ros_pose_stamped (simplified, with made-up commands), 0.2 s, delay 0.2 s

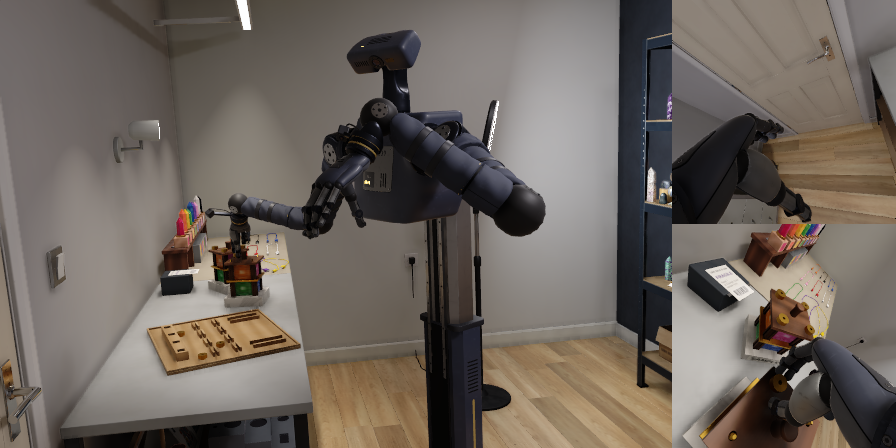R 181 -813 177, -1 -1 -100, -34 -94 1, 31, tips 15 24 124, 24 70 125, 7 70 126, -10 40 64, -21 38 57. L 457 320 436, 0 0 -100, -100 0 0, 96, tips 15 12 123, 21 -106 124, 4 -106 125, -13 -107 122, -28 -104 102. Base. Camera 1071 1307 625, -52 -84 -16, -84 54 -6
right_pose: {position: {x: 0.1811, y: -0.8134, z: 0.1771}, orientation: {x: 0.985, y: -0.173, z: -0.005, w: 0.004}}
right_gripper: {position: 0.0306}
right_thumb: {thumb_x: 0.0148, thumb_y: 0.0239, thumb_z: 0.1244}
right_index: {index_x: 0.0241, index_y: 0.0695, index_z: 0.1252}
right_middle: {middle_x: 0.0067, middle_y: 0.0695, middle_z: 0.1257}
right_ring: {ring_x: -0.0097, ring_y: 0.0404, ring_z: 0.0639}
right_little: {little_x: -0.0212, little_y: 0.0381, little_z: 0.0571}
left_pose: {position: {x: 0.4566, y: 0.3198, z: 0.4355}, orientation: {x: 0.708, y: -0.707, z: -0.002, w: 0.001}}
left_gripper: {position: 0.0960}
left_thumb: {thumb_x: 0.0150, thumb_y: 0.0120, thumb_z: 0.1231}
left_index: {index_x: 0.0211, index_y: -0.1057, index_z: 0.1242}
left_middle: {middle_x: 0.0040, middle_y: -0.1062, middle_z: 0.1253}
left_ring: {ring_x: -0.0126, ring_y: -0.1069, ring_z: 0.1215}
left_little: {little_x: -0.0282, little_y: -0.1044, little_z: 0.1022}
base: {forward: 0.0000, left: 0.0000, turn_left: 0.000}

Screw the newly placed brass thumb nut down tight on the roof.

right_pose: {position: {x: 0.1808, y: -0.8147, z: 0.1771}, orientation: {x: 0.966, y: 0.260, z: -0.001, w: 0.006}}
right_gripper: {position: 0.0305}
right_thumb: {thumb_x: 0.0149, thumb_y: 0.0237, thumb_z: 0.1245}
right_middle: {middle_x: 0.0066, middle_y: 0.0695, middle_z: 0.1258}
right_ring: {ring_x: -0.0097, ring_y: 0.0404, ring_z: 0.0661}
right_little: {little_x: -0.0212, little_y: 0.0390, little_z: 0.0584}
left_pose: {position: {x: 0.4569, y: 0.3195, z: 0.4355}, orientation: {x: 0.708, y: -0.707, z: -0.002, w: 0.001}}
